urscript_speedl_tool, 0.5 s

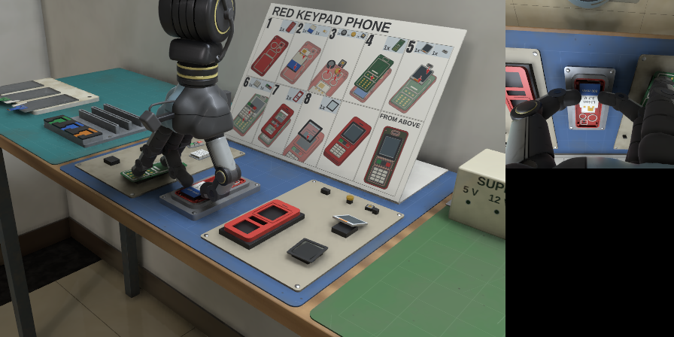R -79 376 745, -2 100 1, -73 -2 68, 26, tips 0 -26 158, 30 115 165, 0 23 160, -30 115 165. Camera 398, 1 41 91, 100 -3 0

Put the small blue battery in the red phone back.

speedl(in_tool([0.000, 0.000, 0.000, 0.00, 0.00, 0.00]), a=5)
rq_move(206)
set_thumb([0.000, -0.008, 0.002])
set_index([0.000, -0.008, 0.010])
set_middle([0.000, 0.008, 0.003])
set_ring([0.000, -0.008, 0.008])
